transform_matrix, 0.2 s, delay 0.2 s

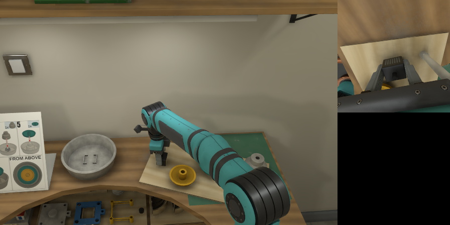R 535 455 42, 2 -10 -99, 99 15 0, 45. Camera -332 165 1034, 74 22 -64, 31 -95 3
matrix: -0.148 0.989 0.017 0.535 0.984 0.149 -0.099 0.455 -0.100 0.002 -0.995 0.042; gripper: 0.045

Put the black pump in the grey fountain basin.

matrix: -0.437 0.897 0.070 0.479 0.892 0.442 -0.094 0.454 -0.115 0.022 -0.993 0.103; gripper: 0.035
